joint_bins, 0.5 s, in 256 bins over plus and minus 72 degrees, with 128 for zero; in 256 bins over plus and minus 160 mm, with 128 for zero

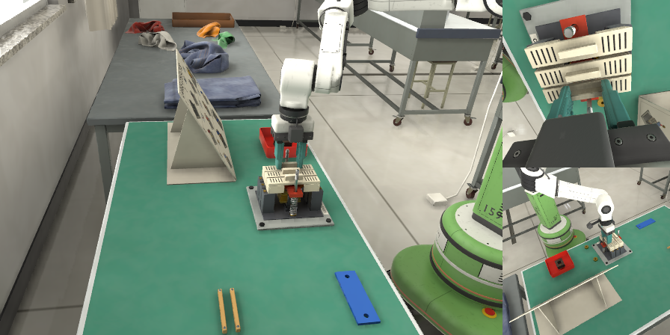R joints 58 86 -116 104 79 -66 -20, 825 -137 114, 0 0 -100, 93 -36 0, 43. Torso joints 524. Base. Camera 1410 636 639, -46 -74 -49, -86 50 4

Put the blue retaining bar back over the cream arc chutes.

128 129 129 129 129 127 128 146 128 128 128 128
